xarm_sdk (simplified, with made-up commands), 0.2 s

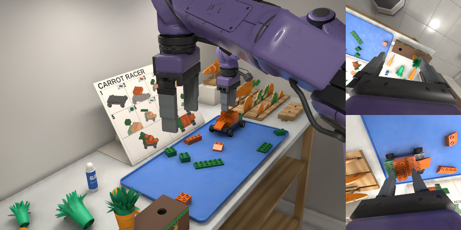R 513 -317 103, 0 0 -100, 25 97 0, 44. L 444 300 330, 0 0 -100, 0 100 0, 94. Camera 217 820 574, 39 -83 -40, -91 -41 -5
right.set_servo_cartesian([512.7, -317.1, 103.2, -179.9, 0.1, 165.5])
right.set_gripper_position(394)
left.set_servo_cartesian([444.1, 300.0, 329.9, 179.9, 0.0, -180.0])
left.set_gripper_position(850)

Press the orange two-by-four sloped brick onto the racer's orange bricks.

right.set_servo_cartesian([539.1, -276.0, 107.3, -179.9, 0.1, 162.2])
right.set_gripper_position(620)
left.set_servo_cartesian([444.4, 301.0, 329.3, 180.0, 0.0, -179.9])
